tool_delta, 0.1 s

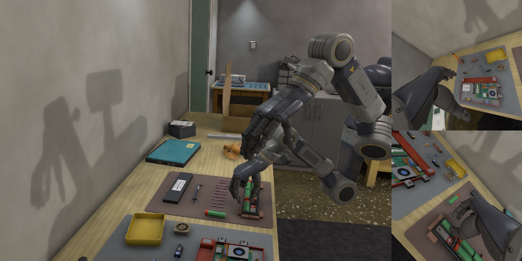R 169 518 883, 1 100 0, -100 1 -9, 23, tips 15 28 125, 24 66 126, 6 66 126, -10 40 66, -22 39 59. L 163 245 627, 0 100 0, 94 0 35, 96, tips 15 12 123, 21 -106 124, 4 -106 125, -13 -107 122, -28 -104 102. Base. Camera 572, 1 32 95, 100 -2 0

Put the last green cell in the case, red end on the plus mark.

R506528498499500461499t500500500i500499499m500499500r500500501l501500501 L500500500500500500500 B500500500
